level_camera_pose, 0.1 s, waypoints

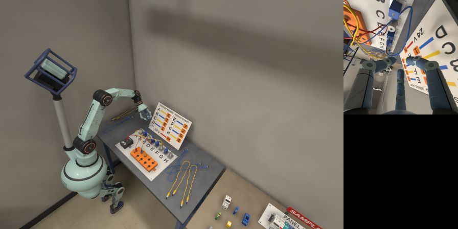R -149 993 1122, 52 74 -42, 74 -14 66, 27, tips 0 -22 147, 19 11 146, -19 11 146. Base. Camera 1191, 5 64 77, 100 -7 0
R463748530552574458574486566027t500500500i500500500m500500500 B500500500

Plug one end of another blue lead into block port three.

R450749542566569469538505592027t500501500
